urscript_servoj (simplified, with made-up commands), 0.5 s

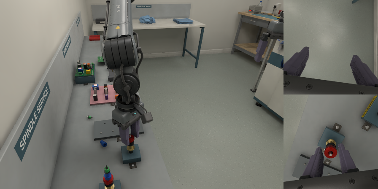R joints 43 51 -64 43 -59 -8 -134, 456 -561 995, 3 1 -100, 45 -90 0, 36. L joints 91 1 -109 76 -70 6 -49, 494 -31 1205, 0 -2 -100, -57 -82 2, 94. Torso joints 741. Base. Camera 872 -699 1436, -78 33 -53, 39 92 1
right: servoj([0.7529, 0.8908, -1.1182, 0.7449, -1.0375, -0.1329, -2.3395])
right: rq_move(158)
left: servoj([1.5881, 0.0197, -1.9106, 1.3264, -1.2218, 0.0985, -0.8584])
left: rq_move(0)
set_torso([0.741])
set_base([0.000, 0.000, 0.0000])

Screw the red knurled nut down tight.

right: servoj([0.8104, 0.8657, -1.2121, 0.7002, -1.0570, -0.1068, -2.5677])
right: rq_move(202)
set_base([0.000, 0.000, -0.0001])
